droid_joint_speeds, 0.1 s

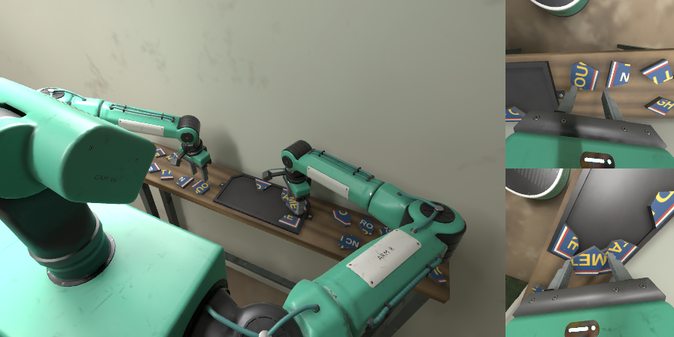R joints 86 34 -96 98 81 -84 113, 602 -144 52, 5 -6 -100, 74 67 0, 69. L joints 94 46 -108 106 85 -72 49, 574 218 54, 6 -1 -100, 22 98 0, 48. Torso joints 636. Base. Camera -25 -283 780, 67 32 -68, 43 -90 0

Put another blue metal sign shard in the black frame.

[0.03, -0.33, -0.04, -0.29, 0.04, 0.11, -1.45, 0.43, 0.00, 0.40, -0.08, 0.14, 0.03, 0.01, -0.11, 0.56, 0.002, 0.000, 0.000, 0.00]
